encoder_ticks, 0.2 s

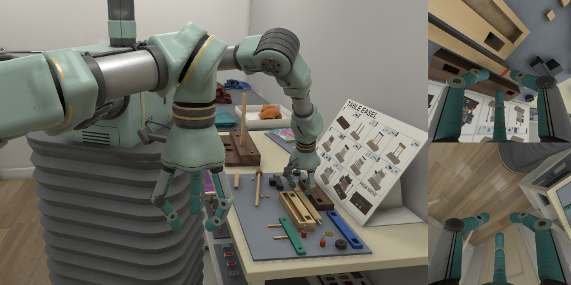R joints 126 75 -109 133 148 -118 52, 320 -348 278, 0 0 -100, 70 71 0, 42, tips 0 -29 147, 25 15 146, -25 15 146. L joints 107 -22 146 105 -96 -28 -58, 475 312 46, 3 26 -96, -100 0 -3, 43, tips 0 29 147, 26 -15 147, -25 -14 147. Torso joints 390. Base. Camera 478 -814 571, -25 91 -33, 96 27 2
3487,2903,809,3562,3728,704,2639,42,0,-29,147,25,15,146,-25,15,146,3261,1793,3708,3238,952,1729,1390,43,0,29,147,26,-15,147,-25,-14,147,390,0,0,2048

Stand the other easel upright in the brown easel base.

3487,2903,809,3562,3728,704,2638,41,0,-29,147,25,14,146,-24,14,147,3249,1800,3692,3230,934,1725,1359,43,0,30,147,26,-15,147,-25,-14,147,390,0,0,2048
